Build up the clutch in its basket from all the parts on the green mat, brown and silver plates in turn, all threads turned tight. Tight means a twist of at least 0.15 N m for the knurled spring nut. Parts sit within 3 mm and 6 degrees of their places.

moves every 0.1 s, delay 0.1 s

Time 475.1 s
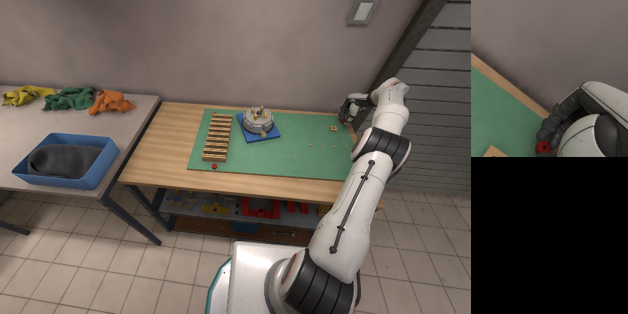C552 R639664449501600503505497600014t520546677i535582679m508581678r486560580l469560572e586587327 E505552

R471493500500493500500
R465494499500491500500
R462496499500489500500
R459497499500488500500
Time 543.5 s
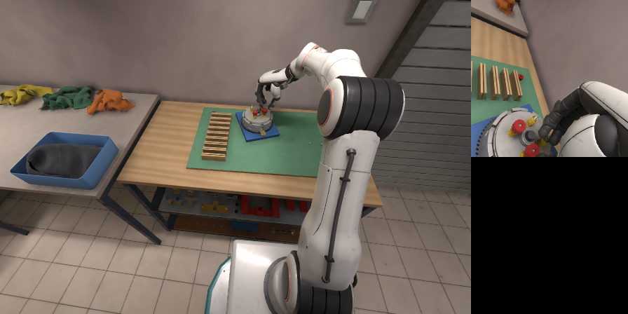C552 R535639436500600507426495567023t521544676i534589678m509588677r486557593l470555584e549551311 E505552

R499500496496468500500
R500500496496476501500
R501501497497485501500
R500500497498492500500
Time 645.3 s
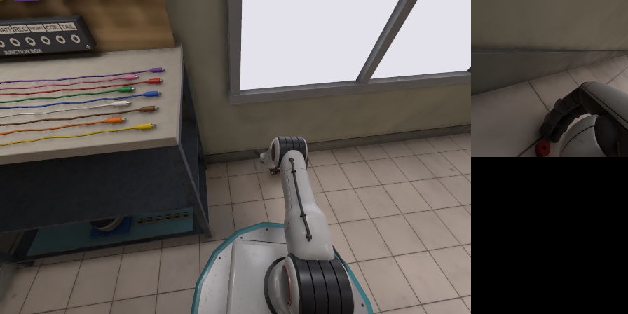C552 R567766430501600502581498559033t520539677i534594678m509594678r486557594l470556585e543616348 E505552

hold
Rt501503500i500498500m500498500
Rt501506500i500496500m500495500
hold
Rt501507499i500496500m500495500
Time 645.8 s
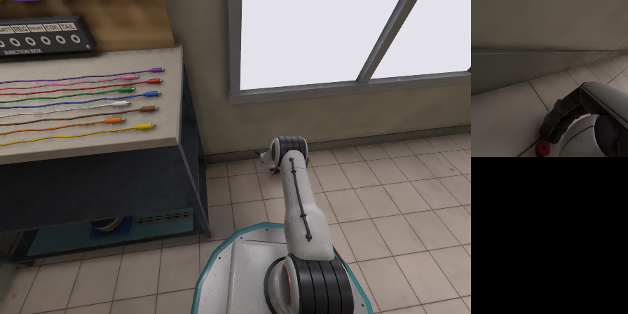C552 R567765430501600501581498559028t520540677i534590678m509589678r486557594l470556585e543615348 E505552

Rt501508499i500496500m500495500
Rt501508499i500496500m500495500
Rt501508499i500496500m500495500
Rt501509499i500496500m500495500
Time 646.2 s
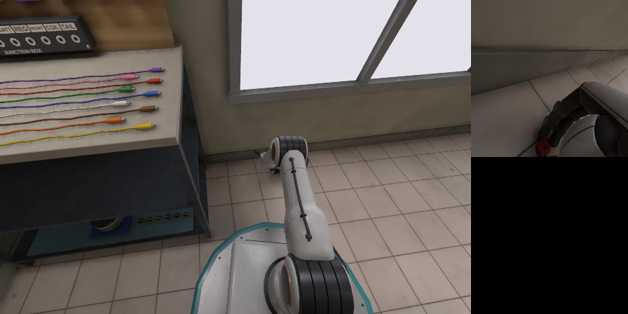C552 R567765430501600501581498559022t520542678i534585678m509583678r486557594l470556585e543615348 E505552

Rt501510499i500496500m500495500
Ri500495500m500495500
Rt501506498i500495500m500500499
Rt501509498i499500500m500498499
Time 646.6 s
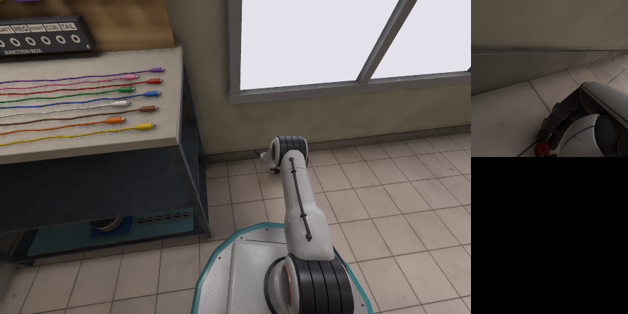C552 R567765430501600501581498559017t520542678i534581678m509580679r486557594l470556585e543615348 E505552

Rt502514497i499499499m500497498r500500498l500500499
Rt502519496i499497498m500494498r500500496l501500496
Rt502521495i499494498m499493498r500500496
Rr500500496l501501496
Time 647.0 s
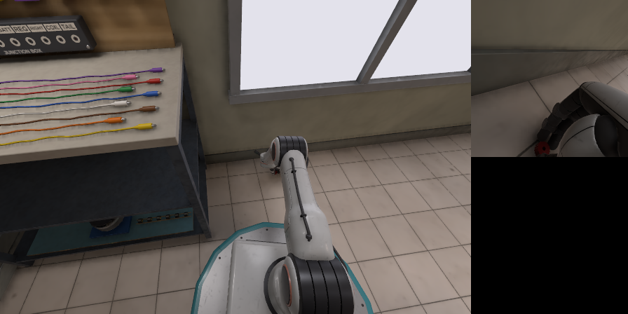C552 R567765430501600501581498559016t520544678i534581678m509580678r486557590l470556581e543615348 E505552

Rr500500496l501501496
Rm500494497r500500496
Rt502518495r499501496l500501497
R501503499i499493498r499501496l500501497
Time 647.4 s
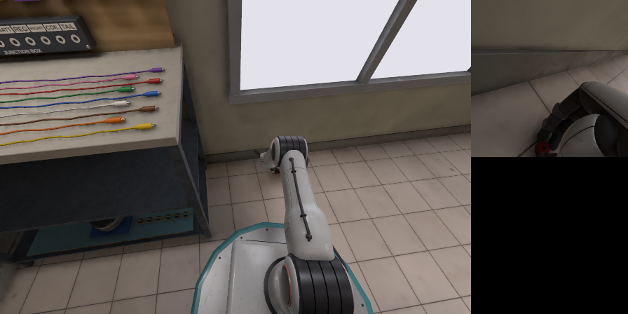C552 R567765430501600502581498559015t520544678i534582678m509579678r486557586l470557577e543615348 E505552

R501502499
R501500499m500493497r500501496l500501497
R501496499
R501492500
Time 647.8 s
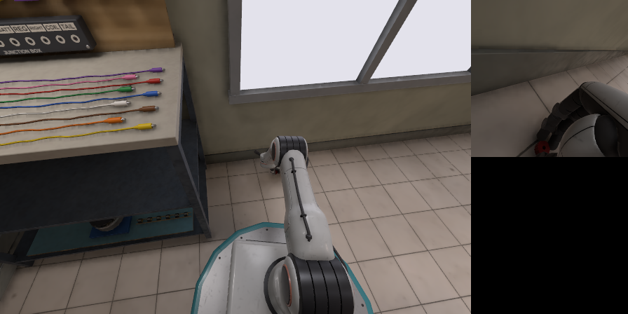C552 R567765430502600502581498559015t521545678i534582678m509580678r486558581l469558574e543615348 E505552

R500490501r499502499l500501499
R500492499
R500495499
Rt501517495r500502499
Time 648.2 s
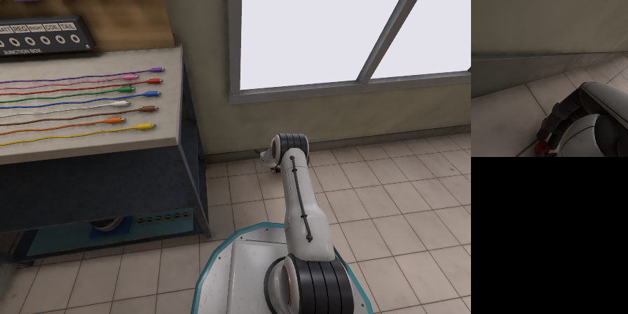C552 R568762431502600502581497558015t521545678i534582678m509580678r485560580l469560572e543612350 E505552

R500499500
hold
hold
R500495499
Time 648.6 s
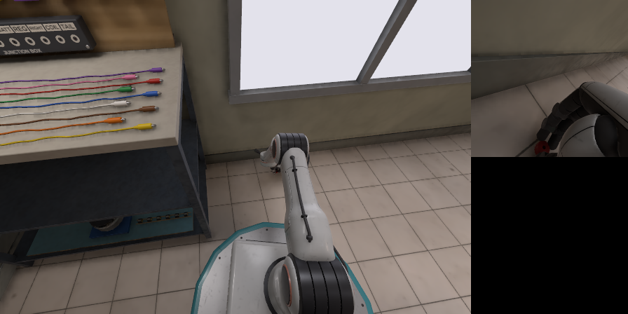C552 R567762430502600502581497559014t521545677i534582678m509580679r486561579l469560572e543612348 E505552

R500491497
R499484496
R499479494
R499472492500499500500
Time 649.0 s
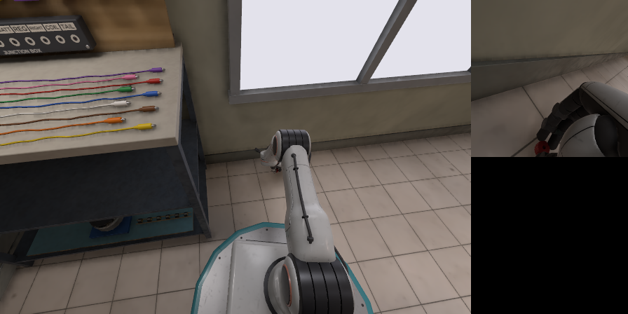C552 R567756428502600502581497559014t521545677i534582678m509580679r486561579l469560572e543605347 E505552

R499467490
R499461489499499500500
R498458488499498500500
R498456487
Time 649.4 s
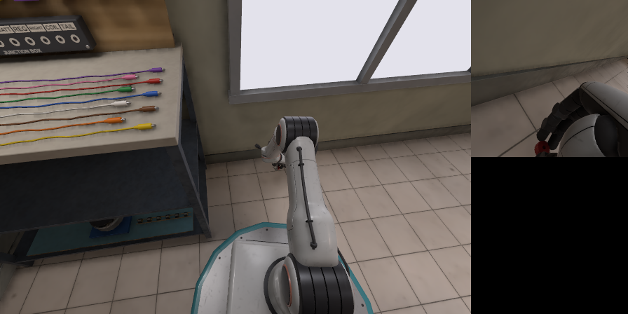C552 R566739423502600503579496561014t521545677i534582678m509580679r486561579l469560572e542588343 E505552

R499457487499499501500t501516496i498492497
R499456487499498501500
R499455487
R499456487499499500500
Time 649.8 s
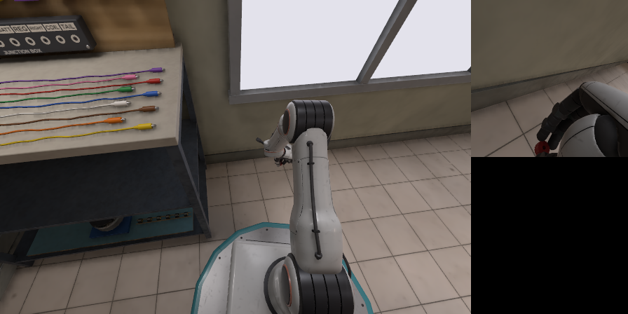C552 R566723419502600503578497562015t520545678i534582678m509580679r486561579l469560572e543574337 E505552

R498456487499499500500
R498457487499499500500
R499456487499498500500
R499457487
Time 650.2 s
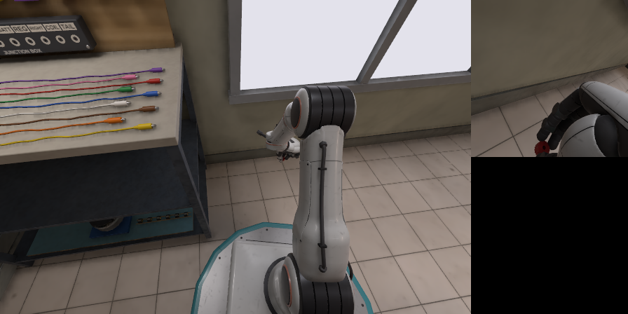C552 R565701412502600503577496564015t520545678i534582678m509580679r486561579l469560572e542555323 E505552

R499456487499499500500
R499456487499499500500
R499456487499498501500
R498456487
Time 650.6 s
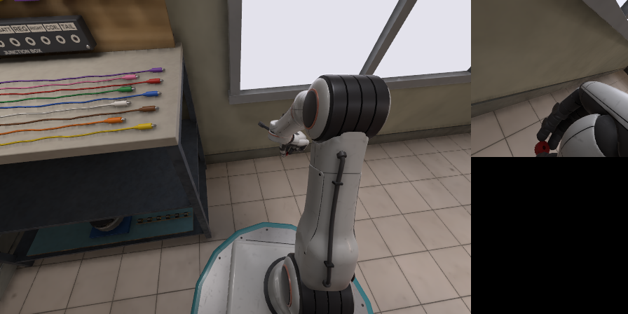C552 R564682407502600503575496566015t520545678i534582678m509580679r486561579l469560572e542543308 E505552

R498456488499499500500
R498456488499498500500
R499456487
R499455487499499501500
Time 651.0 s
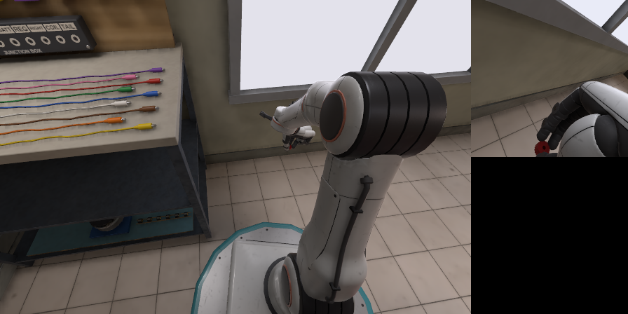C552 R564663401502600503574496567015t520545678i534582678m509580679r486561579l469560572e542535293 E505552

R498456488499498501500
R498456488499498500500
R499455487499499500500
R499455487499499500500
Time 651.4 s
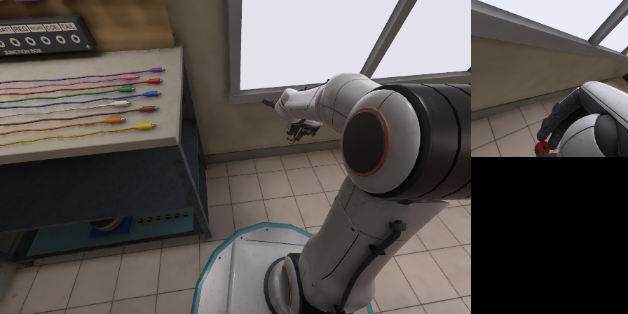C552 R563643396503600503572496569015t520545678i534582678m509580679r486561579l469560572e542530277 E505552

R498457488499498501500
R498460489499498501500
R499463490
R499469492499499500500
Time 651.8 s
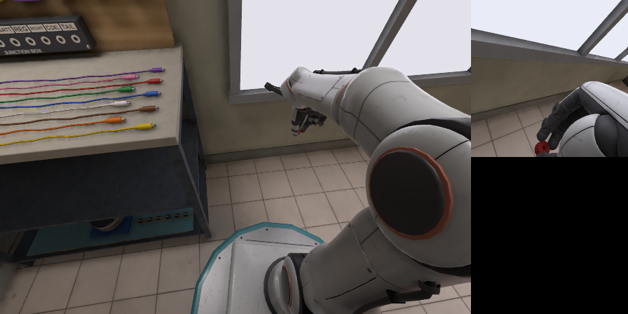C552 R562626391502600503571496570015t520545678i534582678m509580679r486561579l469560572e542528265 E505552

R499476494
R499483496
R499489497
R500494498
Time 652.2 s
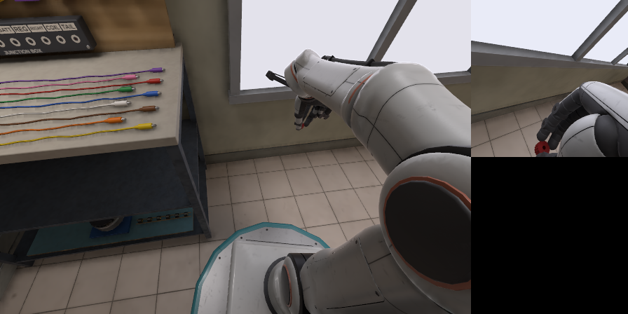C552 R562618389502600502570497571015t520545678i534582678m509580679r486561579l469560572e542528260 E505552

hold
hold
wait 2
Rt502516496i498492497m499491496
R500498500
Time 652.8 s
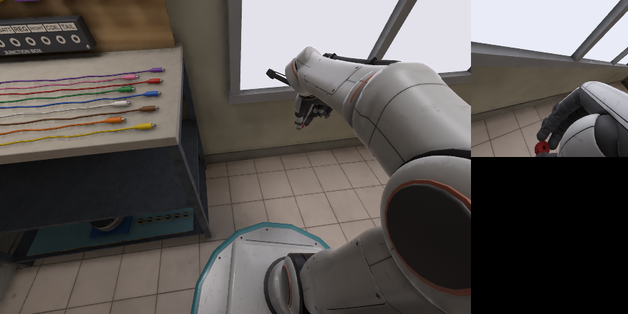C552 R562618389502600502570497571015t520545678i534582678m509580679r486561579l469560572e542528260 E505552

R500494500e500495499
R500491499e500490499
R500488499e500487499
R500485500e500485500
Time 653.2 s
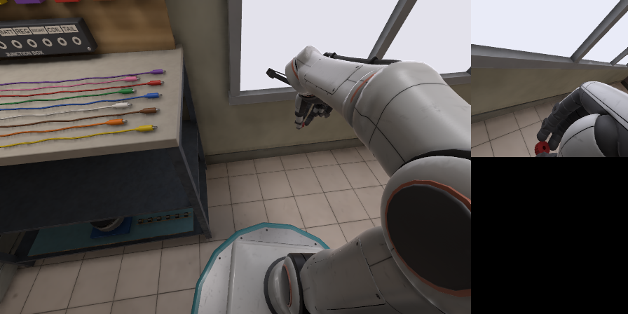C552 R562616389502600502570497571015t520545678i534581678m509580678r486561579l469560572e542526260 E505552

R501481500e500482500
R501479500e500480499
R500477499e500480499
R500474499e500480498
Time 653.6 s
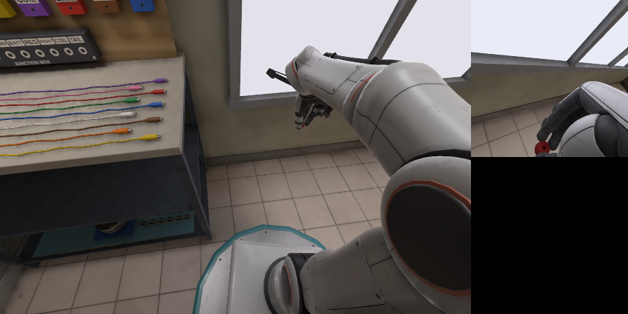C552 R564614387502600502571497570015t520545678i534581678m509580678r486561579l469560572e542524259 E505552

R500476500e500480499
R500479500e500480500
R500481500e500480500
R501481499e500480499
